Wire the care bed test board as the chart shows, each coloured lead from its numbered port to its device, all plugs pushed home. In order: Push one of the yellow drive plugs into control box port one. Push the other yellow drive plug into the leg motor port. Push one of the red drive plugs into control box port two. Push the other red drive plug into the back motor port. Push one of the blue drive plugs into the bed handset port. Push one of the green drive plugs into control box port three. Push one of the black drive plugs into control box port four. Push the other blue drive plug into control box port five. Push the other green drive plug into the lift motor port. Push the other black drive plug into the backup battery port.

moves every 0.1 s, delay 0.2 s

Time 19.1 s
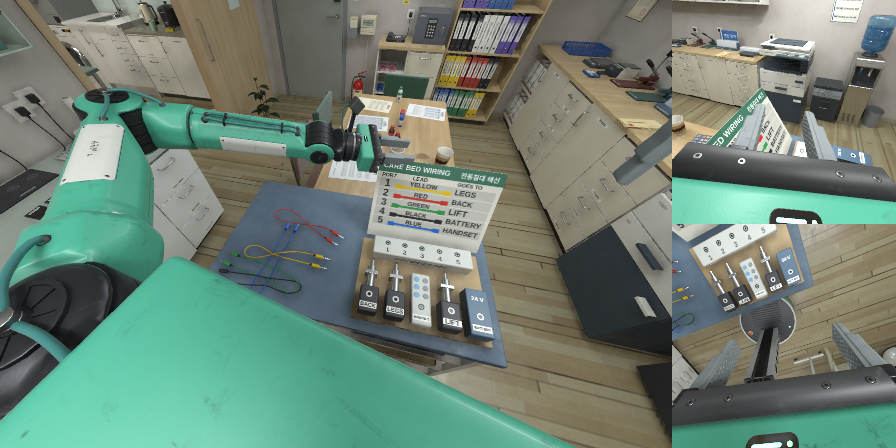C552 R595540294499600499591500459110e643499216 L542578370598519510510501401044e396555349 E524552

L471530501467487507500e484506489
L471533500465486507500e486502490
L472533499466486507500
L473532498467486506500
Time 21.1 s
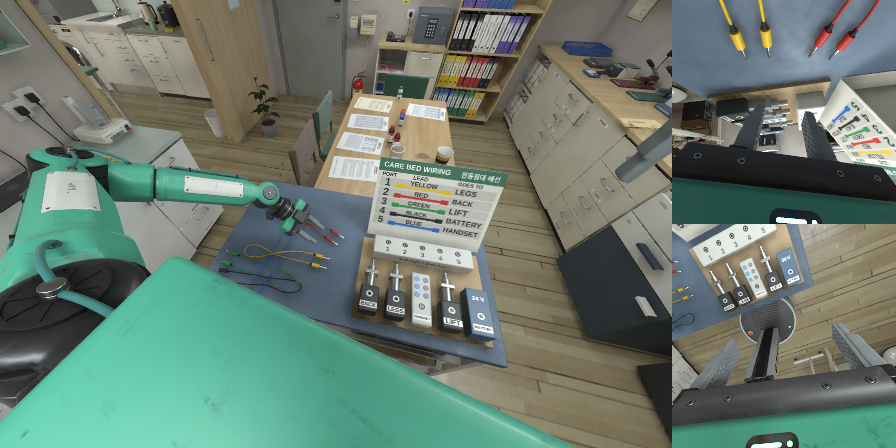C552 R596539295499600499591500459110e643499216 L484657360569570482537487592044e377570333 E524552

L495524495496496502500e507509504
L498517496e506506504
L499508498
hold
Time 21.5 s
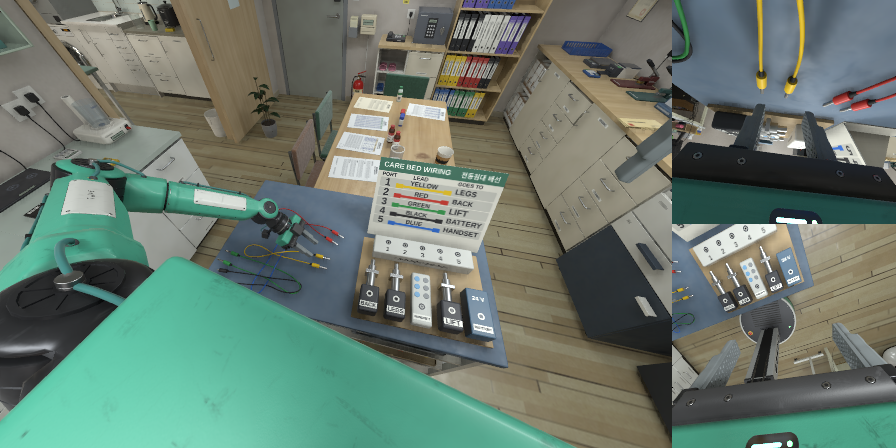C552 R596540295499600499591500459110e643499216 L480670357568570480528500596044e379574334 E524552

hold
hold
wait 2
L501498498
hold
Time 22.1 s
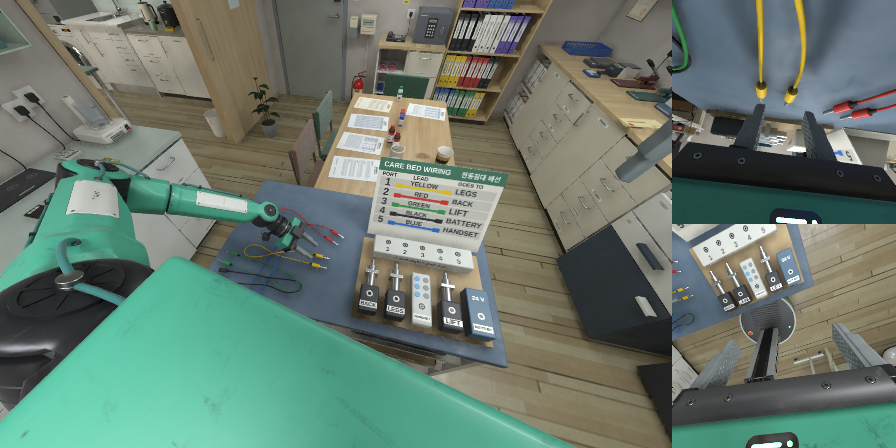C552 R596539295499600499591500459110e643499216 L480672357568571480528500596044e379574334 E524552

hold
hold
L501500499500500500478
L503501499
L504502499
